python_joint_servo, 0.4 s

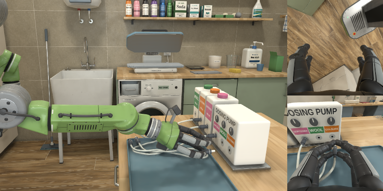R joints 69 -36 78 43 129 25 -48, 222 -750 64, 8 -93 -35, -100 -9 1, 0, tips 19 -4 147, 18 6 148, -18 11 146, -18 -13 146. L joints -40 -7 44 81 106 164 115, 385 -57 35, 0 0 -100, -86 51 0, 126, tips 18 74 147, 18 -74 147, -18 -74 147, -18 74 147. Torso joints 749. Base. Camera -465 -622 400, 96 8 -26, 8 -100 1
right.servo_j([1.204, -0.636, 1.361, 0.752, 2.250, 0.440, -0.845])
right.gripper.move(0.000)
right.move_thumb(0.019, -0.004, 0.147)
right.move_index(0.018, 0.006, 0.148)
right.move_middle(-0.018, 0.011, 0.146)
right.move_ring(-0.018, -0.013, 0.146)
left.servo_j([-0.693, -0.123, 0.771, 1.411, 1.854, 2.855, 2.005])
left.gripper.move(0.126)
left.move_thumb(0.018, 0.074, 0.147)
left.move_index(0.018, -0.074, 0.147)
left.move_middle(-0.018, -0.074, 0.147)
left.move_ring(-0.018, 0.074, 0.147)
torso.move(0.749)
base.move(0.000, 0.000, 0.000)

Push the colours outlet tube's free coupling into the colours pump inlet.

right.servo_j([1.218, -0.614, 1.370, 0.708, 2.295, 0.403, -0.878])
right.move_thumb(0.019, 0.017, 0.135)
right.move_index(0.018, -0.025, 0.129)
right.move_middle(-0.018, -0.016, 0.132)
right.move_ring(-0.018, 0.015, 0.132)
